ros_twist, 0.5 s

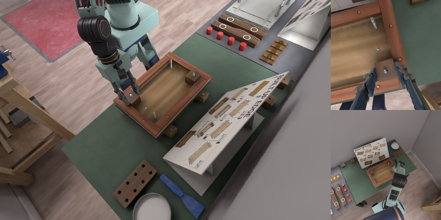R 341 -272 113, 20 0 -98, 1 -100 0, 47. Base. Camera 734 -465 706, -35 34 -87, 75 66 -5

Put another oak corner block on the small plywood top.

twist: {linear: {x: 0.000, y: 0.000, z: 0.003}, angular: {x: 0.00, y: 0.00, z: 0.00}}
gripper: {position: 0.060}
cmd_vel: {linear: {x: 0.000, y: 0.000}, angular: {z: 0.000}}
